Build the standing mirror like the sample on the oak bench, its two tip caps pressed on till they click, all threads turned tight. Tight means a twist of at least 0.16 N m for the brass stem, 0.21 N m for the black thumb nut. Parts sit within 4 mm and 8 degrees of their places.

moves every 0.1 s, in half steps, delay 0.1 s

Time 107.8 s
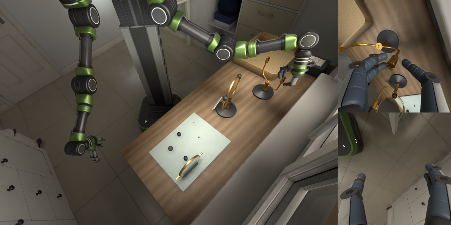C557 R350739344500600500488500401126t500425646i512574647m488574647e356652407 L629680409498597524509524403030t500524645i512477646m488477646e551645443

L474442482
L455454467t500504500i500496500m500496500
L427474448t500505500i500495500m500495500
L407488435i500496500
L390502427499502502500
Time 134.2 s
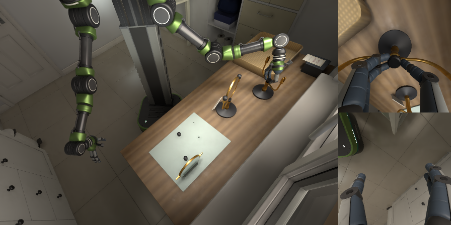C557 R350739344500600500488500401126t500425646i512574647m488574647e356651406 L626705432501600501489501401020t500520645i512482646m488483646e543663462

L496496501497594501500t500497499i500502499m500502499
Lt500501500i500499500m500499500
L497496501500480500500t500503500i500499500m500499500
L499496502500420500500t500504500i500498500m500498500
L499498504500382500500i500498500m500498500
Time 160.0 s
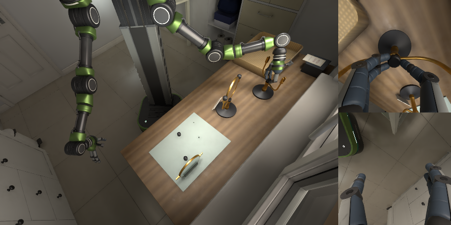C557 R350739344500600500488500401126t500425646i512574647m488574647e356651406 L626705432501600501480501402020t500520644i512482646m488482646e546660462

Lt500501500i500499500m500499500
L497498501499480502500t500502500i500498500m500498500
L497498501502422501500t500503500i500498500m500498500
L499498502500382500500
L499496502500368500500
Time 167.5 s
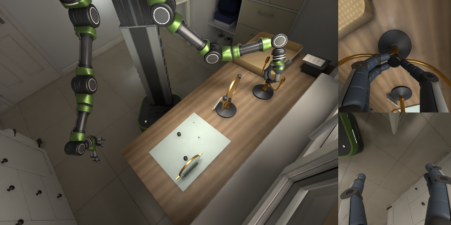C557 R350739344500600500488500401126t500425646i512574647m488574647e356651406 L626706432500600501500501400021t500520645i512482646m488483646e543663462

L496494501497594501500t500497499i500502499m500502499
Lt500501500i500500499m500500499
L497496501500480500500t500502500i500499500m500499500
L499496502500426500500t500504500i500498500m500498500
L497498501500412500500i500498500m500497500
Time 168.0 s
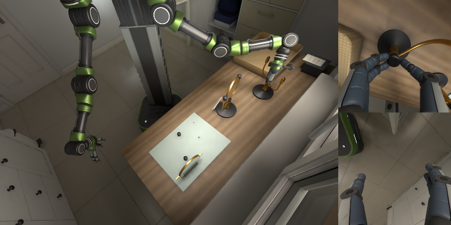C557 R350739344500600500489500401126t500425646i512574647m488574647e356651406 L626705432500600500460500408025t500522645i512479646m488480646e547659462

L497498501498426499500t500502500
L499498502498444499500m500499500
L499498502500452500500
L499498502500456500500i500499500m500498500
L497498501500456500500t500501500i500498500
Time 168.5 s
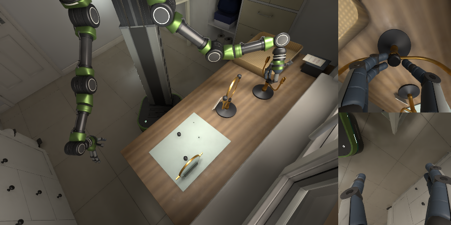C557 R350739344500600500488500401126t500425646i512574647m488574647e356651406 L626705432499600500510500400029t500524645i512478646m488478646e540666463

L497498503501456498500
L499498502501456498500
L499498502500456500500m500499500
L499498502500456500500
L499498504500456500500
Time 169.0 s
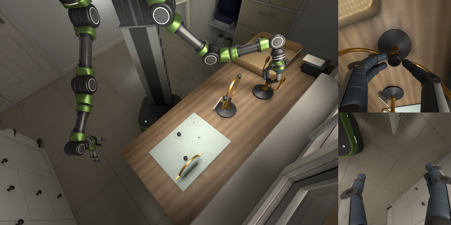C557 R350739344500600500488500401126t500425646i512574647m488574647e356651406 L626705432500600500542500409032t500525645i512476646m488476646e536670462

L499498504501450498500
L499498504500426500500
L499498502501404498500t500497500i500503500m500503500
L499498502501414498500i500502500m500502500
L500496500499444497500i500502500m500502500
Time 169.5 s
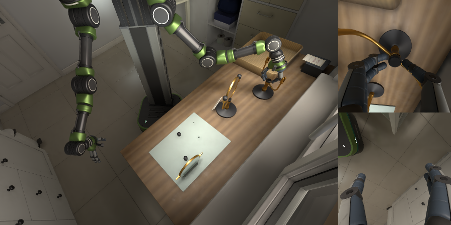C557 R350739344500600500488500401126t500425646i512574647m488574647e356651406 L626705433499600500581501442030t500524645i512477646m488477646e531674460

L499498502500480500500t500496500i500504500m500504500
L497498501500510500500t500496500i500504500
L497498503500552500500t500498500i500501500m500501500
L497498503500592500500t500494498i500503499m500503499
L497498503500618500500t500489495i500507497m500506497
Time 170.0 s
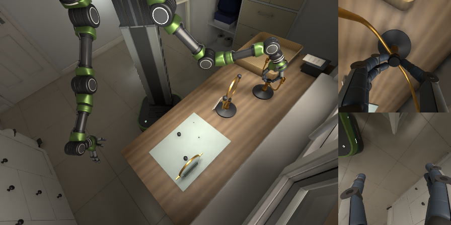C557 R350739344500600500489500401126t500425646i512574647m488574647e356652406 L626705433500600500581500441025t500522646i512480646m488480646e532673461

L496498501500628500500t500486494i500509497m500508497
L496496501497632501500
L495496502497632501500t500486495i500509497m500508498
L495496502497632501500
L495496502497624501500t500490497i500507498m500506498
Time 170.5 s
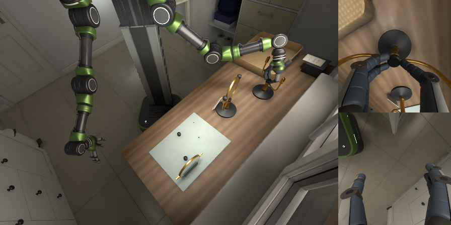C557 R350739344500600500488500401126t500425646i512574647m488574647e356652406 L626705432500600501500501400021t500520644i512481646m488482645e543663462

L497496501497594501500t500497499i500503499m500502499
L497496501497556501500t500501500i500500499m500499500
L499498502500486500500t500503500i500499500m500497500
Li500499500m500497500
Li500499500
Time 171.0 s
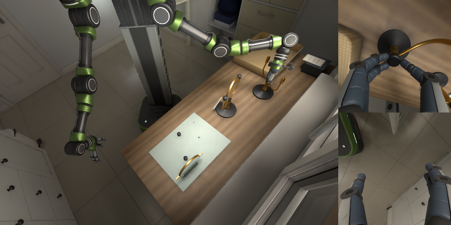C557 R350739344500600500489500401126t500425646i512574647m488574647e356652406 L626705432500600500458500409025t500522644i512479646m488480645e548658462

Lt500501500
hold
Li500499500m500499500
Lt500502501i500498501m500498501
L499496502500490500500m500497501
L499496502500450500500t500502501i500498501
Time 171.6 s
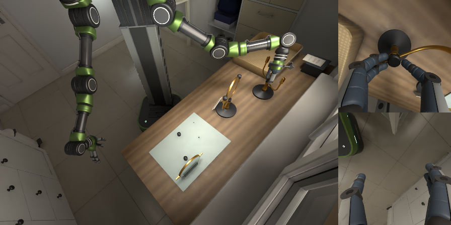C557 R350739344500600500488500401126t500425646i512574647m488574647e356651406 L626705432500600501467501406030t500524645i512477647m488477646e547658462

L499498502500406500500
L499498504500376500500i500499500
L497498501499376497500t500501500
L498496499499412497500
hold
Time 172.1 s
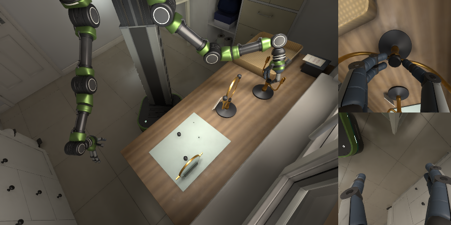C557 R350739344500600500488500401126t500425646i512574647m488574647e356651406 L626705432500600501539501408032t500525645i512476647m488476646e537669462

hold
Li500501500
Lt500496499i500504499m500503500
Lt500500501i500501500m500499500
Lt500495499i500504499m500504499
Lt500500501i500501500m500501500
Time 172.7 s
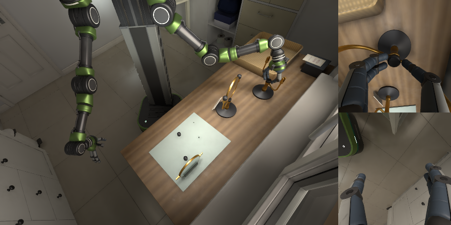C557 R350739344500600500488500401126t500425646i512574647m488574647e356652406 L626705432500600501544500410027t500523645i512479646m488478646e536670462

Li500499500
Lm500499501
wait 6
L499498502503500503500
L499500502505500504500t500494500i500504501m500505500
L499498502505500504500
Lt500496500i500505500m500506500
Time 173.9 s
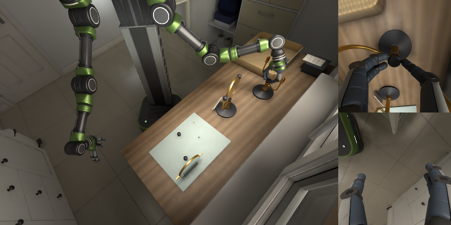C557 R350739344500600500488500401126t500425646i512574647m488574647e356651406 L626705432499600503544503410025t500522646i512479647m488479647e537669461

L497498503t500500499i500506499m500501499
Lt500486495i500510497m500509497
Lt500474488i500518493m500518493
L499498502500502500500t500465481i500524488m500524489
L497498503500512500500t500467482i500525489
L497496503500524500500
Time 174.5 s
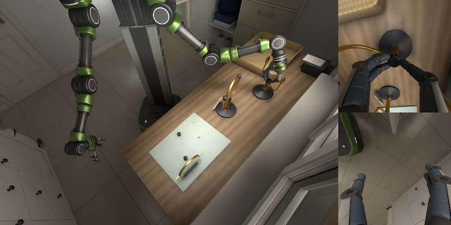C557 R350739344500600500488500401126t500425646i512574647m488574647e356652406 L626706432498600503543504410019t500519645i512482647m488483646e537669461

L497496503500534500500i500525489
L497496503500536500500
L497496503500538500500
L499496504500538500500
L499496504498538499500
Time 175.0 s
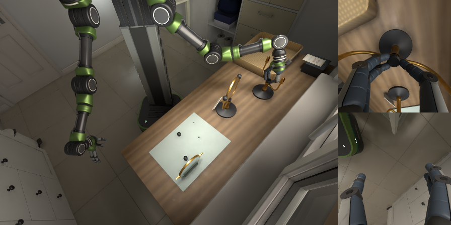C557 R350739344500600500488500401126t500425646i512574647m488574647e356652407 L626706432499600504520504402018t500518644i512481647m488484646e540666461

L499496504498536499500
L499496504498526499500
Lt500470484i500526488m500521491
L499496504500506500500
hold
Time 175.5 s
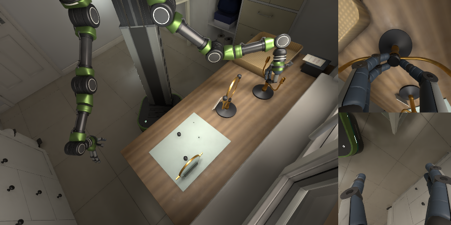C557 R350739344500600500488500401126t500425646i512574647m488574647e356652406 L626706432500600504501504400018t500518644i512481647m488484645e542664462

hold
L501496504500504500500
L501498504500514500500
L501500504500528500500
L500504506501538498500
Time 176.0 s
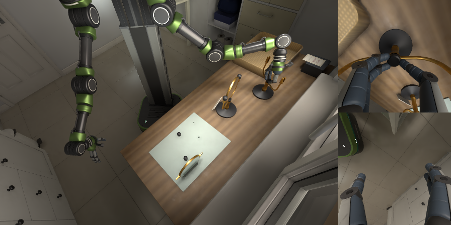C557 R350739344500600500488500401126t500425646i512574647m488574647e356652407 L626706432500600504492504400018t500518644i512481647m488484645e543663461

L501504504500538500500
L501504504500528500500
L501504504
Lt500470485i500527487
hold
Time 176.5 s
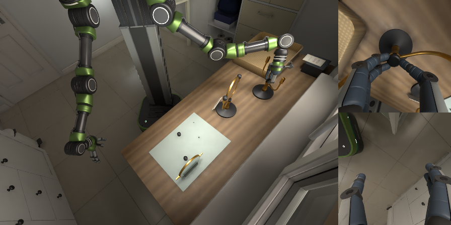C557 R350739344500600500488500401126t500425646i512574647m488574647e356652407 L626706432501600504477505403018t500518644i512481646m488485645e545661461

hold
L499498502500500500500
hold
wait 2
L499498502500500500500
hold
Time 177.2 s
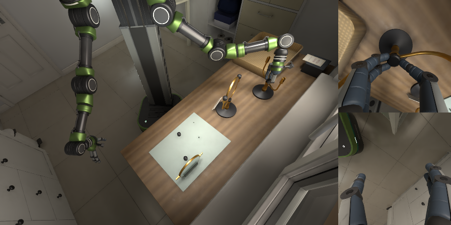C557 R350739344500600500489500401126t500425646i512574647m488574647e356652406 L626706432501600505478505402018t500518644i512481646m488485645e545661461

hold
hold
L499498502500500500500
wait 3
Lt500476489i500523490m500517493
Lt500490497i500509497m500507498
Lt500501500i500499500m500499500
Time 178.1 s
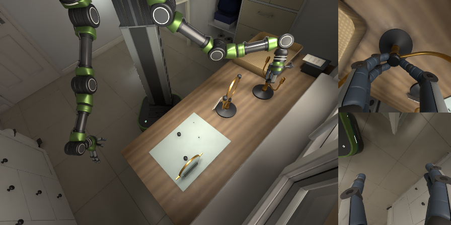C557 R350739344500600500488500401126t500425646i512574647m488574647e356651406 L626706432500600505479505402019t500518644i512480647m488484646e545661461

Lt500502500i500498500m500498500
Lt500503500i500498500m500497500
Lt500503500i500497500m500497500
Lt500506500i500495500m500493500
Li500496500m500492500
